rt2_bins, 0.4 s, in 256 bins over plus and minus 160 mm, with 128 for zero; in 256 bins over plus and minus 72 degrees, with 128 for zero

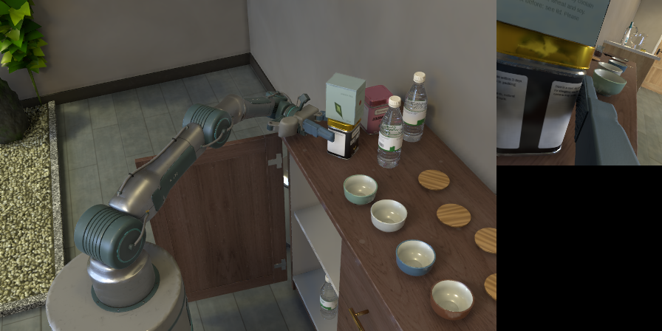R 742 172 946, 30 -95 0, -95 -30 -1, 90. Camera 0 -983 1957, 29 72 -63, 90 -42 -7

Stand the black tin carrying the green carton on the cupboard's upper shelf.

0 128 128 128 128 128 128 79
